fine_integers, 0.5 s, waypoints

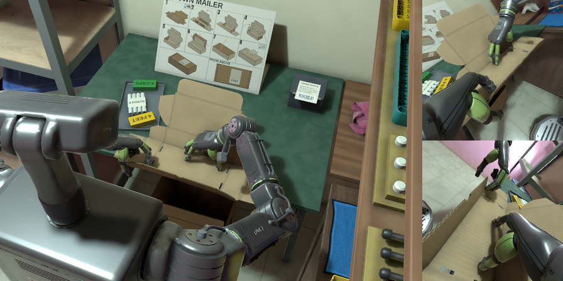R 522 -54 851, 1 3 -100, 5 100 3, 96, tips 15 -9 124, 24 103 125, 7 103 126, -10 40 66, -22 39 60. L 414 120 872, -17 -30 -94, -89 47 1, 51, tips 15 -14 125, 24 -79 126, 7 -79 125, -10 -40 66, -21 -39 60. Base. Camera -257 -344 1889, 63 22 -75, 35 -94 2
52169,-5366,85091,809,31339,462,9600,1499,-862,12408,2359,10282,12531,657,10349,12588,-994,4026,6610,-2162,3880,5994,41444,12031,87181,14614,-24155,2507,5069,1549,-1369,12470,2405,-7930,12584,668,-7945,12533,-964,-4039,6567,-2115,-3926,5968,0,0,0

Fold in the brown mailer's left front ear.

51866,-5660,83441,843,31537,-269,9523,1497,-771,12409,2413,10284,12529,573,10505,12670,-1001,3973,6626,-2151,3885,6020,45552,12964,86850,14611,-24140,2500,5092,1542,-1313,12435,2346,-7944,12556,669,-8005,12579,-972,-4055,6578,-2141,-3873,5973,0,41,1
